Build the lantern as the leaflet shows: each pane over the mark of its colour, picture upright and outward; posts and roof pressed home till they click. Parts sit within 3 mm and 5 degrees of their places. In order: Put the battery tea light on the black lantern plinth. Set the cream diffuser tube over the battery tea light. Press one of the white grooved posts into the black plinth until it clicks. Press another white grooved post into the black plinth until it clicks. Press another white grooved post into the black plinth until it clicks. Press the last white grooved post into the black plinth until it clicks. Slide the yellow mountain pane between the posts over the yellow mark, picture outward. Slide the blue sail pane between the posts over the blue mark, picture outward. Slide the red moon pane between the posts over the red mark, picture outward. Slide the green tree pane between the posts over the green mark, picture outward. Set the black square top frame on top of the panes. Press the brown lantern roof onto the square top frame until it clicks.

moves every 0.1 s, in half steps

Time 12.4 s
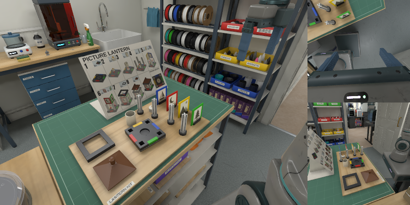C535 R575540367500600500591500541110e553487282

hold
R486508507500504500500
R463520520500512500500
R440532533500520500500
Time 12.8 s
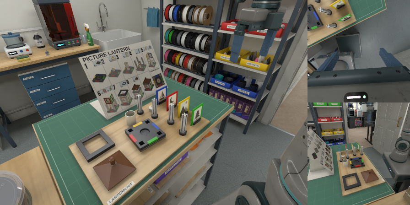C535 R570543370500600500593500536110e553487283

R424540543500526500460
R416544545500528500460
R415544548500528500474
R415544546500528500500
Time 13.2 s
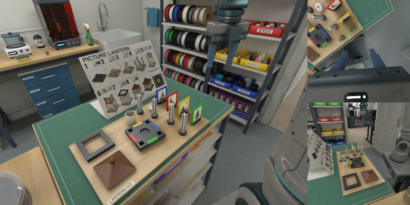C535 R552552379501600500599499516054e552487291

R415546546501530502500
R415546546501530502500
R415544548500528500500
R415544548500528500500
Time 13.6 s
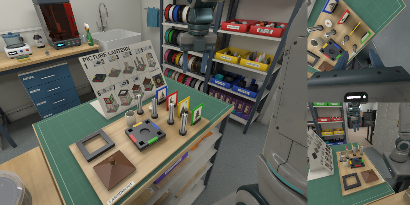C535 R536561388501600499600499497054e549489303

R415546548503530501500
R415546546503530501500
R415544546500528500500
R415544548500528500500
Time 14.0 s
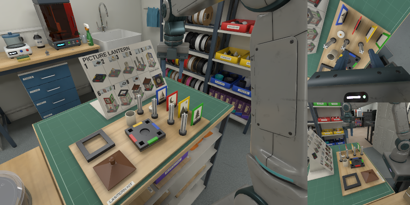C535 R518570398501600500597499476054e543494316

R415546548501528502500
R418552545501528502500
R425560540500526500500
R444564529500518500500
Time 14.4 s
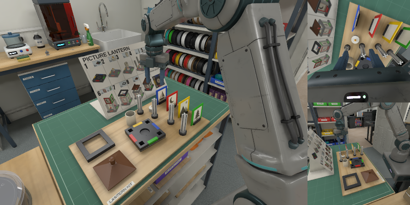C535 R501581408500600499590499457054e534503329

R471560515503510501500
R493542505
R500518500
hold
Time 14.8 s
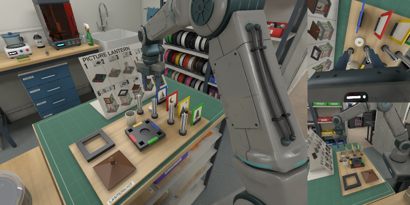C535 R497590410500600500588500453054e531506333

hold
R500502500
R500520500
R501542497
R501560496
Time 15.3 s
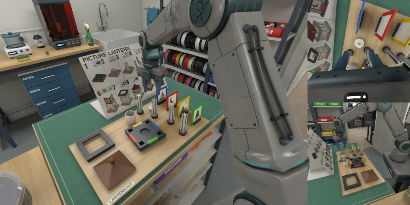C535 R497596409500600500588500453054e530507334

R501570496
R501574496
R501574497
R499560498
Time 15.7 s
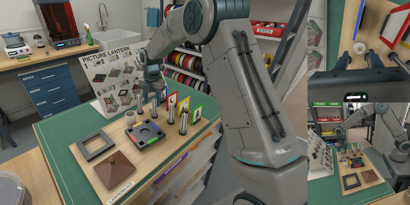C535 R497612409500600500588500453054e528510338

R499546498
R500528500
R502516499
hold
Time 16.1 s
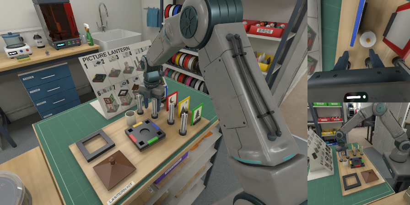C535 R497617409500600500588500453054e527513340

hold
hold
R500480500
R500460500
R500442500
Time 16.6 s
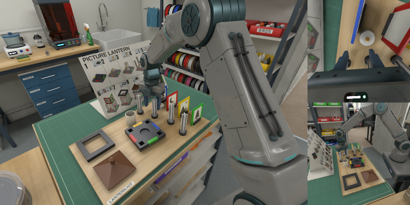C535 R497613409500600500588500453054e528511339

R501436502500496500500
R506430506500482500500
R516434509500464500500
R527446516500440500500
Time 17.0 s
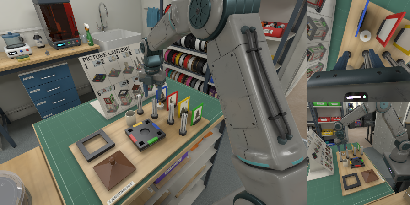C535 R499599410500600501594500465054e531507335

R535462519500420500500e539498509
R535490521500416500500e540504515
R532518518500424500500
R519546510500452500500
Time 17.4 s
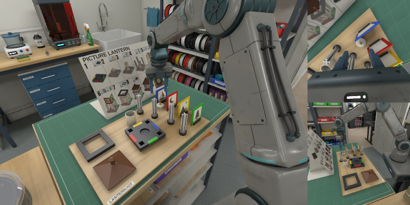C535 R506596413500600500598500521054e539508338

R508564504
R500570500
R500568500502500499500
R500558500
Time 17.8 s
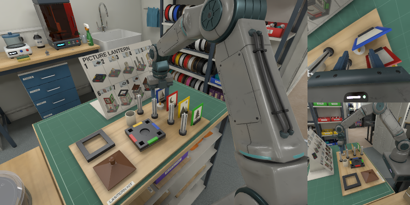C535 R507610414500600500596500529054e538512342

R499544498
R499526498
R502514499
hold
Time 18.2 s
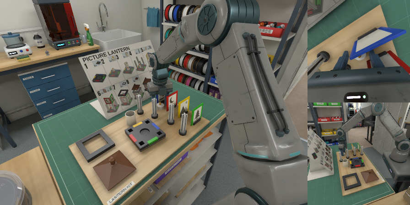C535 R507617414500600501596500529054e537514344

hold
hold
R500500500500500500460
R500500500500500500460
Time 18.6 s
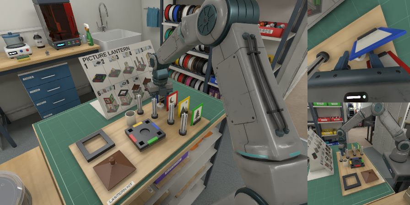C535 R507617414500600501596500529037e537514344

R500500500500500500463
hold
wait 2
R500472500
R500442500
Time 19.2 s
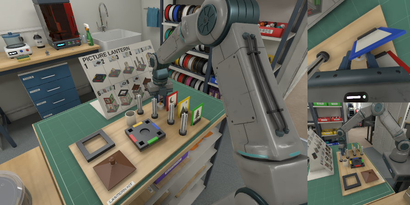C535 R507615414500600501596500529037e538513344

R499416498
R499408496
R494406483500496500500
R487412464498492501500
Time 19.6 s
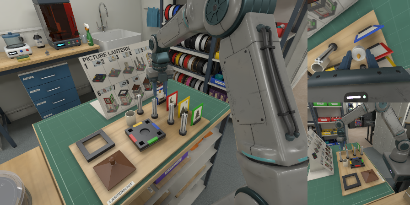C535 R506597413500600501595500530037e539507336

R476430441498488501500
R469454422499484498500
R467478410499482498500
R466494406500480500500
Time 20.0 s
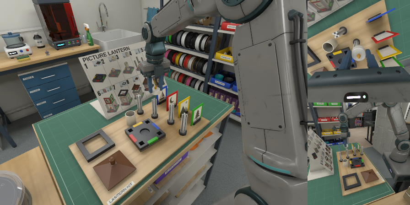C535 R501586400500600501592499538037e539498324

R466508406498480501500
R468520407498482501500
R469536414500482500500
R471550421500484500500
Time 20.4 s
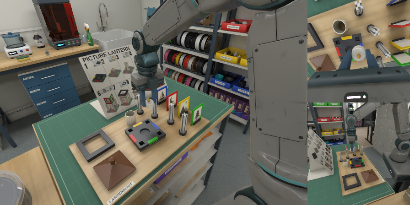C535 R493590378500600501585500552037e539494313

R477568436497488499500
R485580454498492501500
R491576476500494500500
R498558490
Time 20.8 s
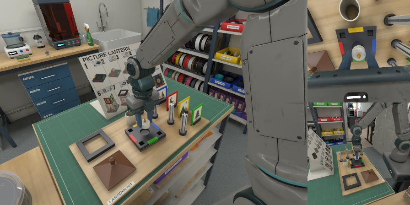C535 R490606368500600500581500558037e536495315

R499532498
hold
hold
hold
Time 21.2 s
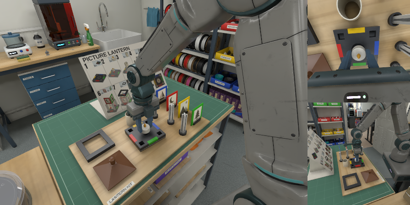C535 R490610367500600501581499559037e535496317

R500500500
R498504501
R496508501
R496510501
R498510501
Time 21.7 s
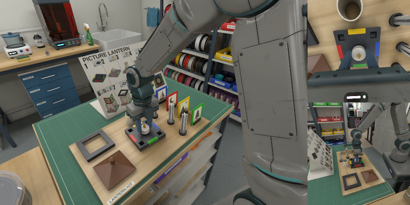C535 R489611368500600501581499559037e535496318

R500510500
R500510500
R500510500
R502508499
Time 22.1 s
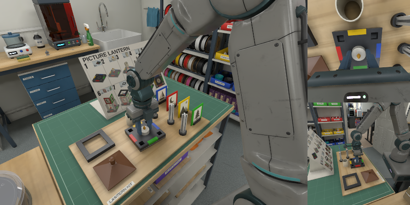C535 R489614368500600501581499559037e534497319

hold
hold
hold
R500502500500500500512
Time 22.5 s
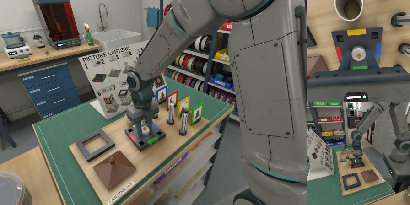C535 R489614368500600501581499559037e534497319

hold
hold
hold
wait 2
R494472506
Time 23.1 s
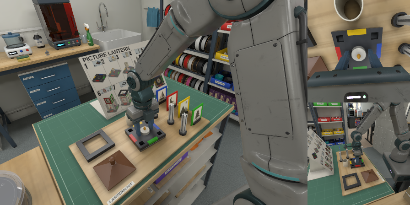C535 R489614368500600501581499559049e534497319

R485444518500496500500
R469432539500492500500
R451440558498488501512e494514530
R439454573498486501500e482528551
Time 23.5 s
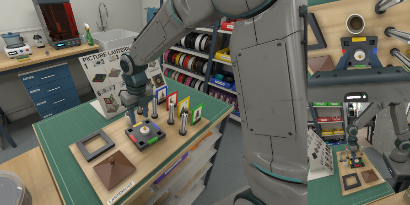C535 R484603373500600501579500562049e534498320

R440472575500486500500e474538556
R455508552500490500500
R476534528500494500500
R493530511
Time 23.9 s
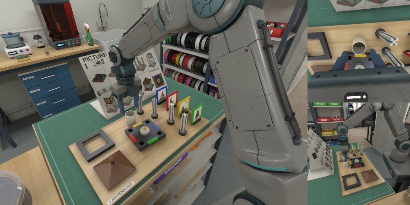C535 R473602386500600500573500568061e529505330

hold
hold
hold
R500516500
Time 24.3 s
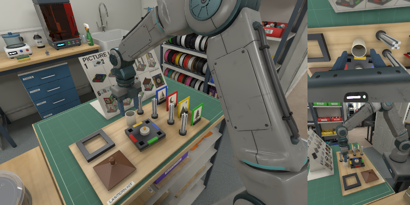C535 R473603387500600500573500569061e529505331

R500532500
R500538500
R500532500
R500522500
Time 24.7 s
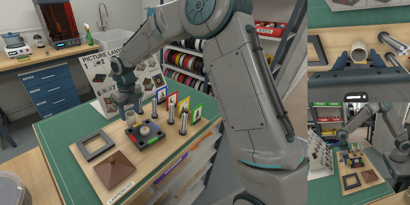C535 R473610387500600500573500569061e527507333

R502514499
R502506499
hold
hold
R500500500500500500460
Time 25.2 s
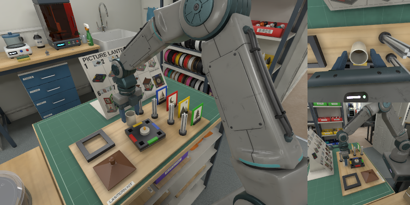C535 R473612387500600500573500569061e527508334

R500500500500500500460
R500500500500500500460
R500500500500500500490
R500500500500500500490
R500500500500500500490
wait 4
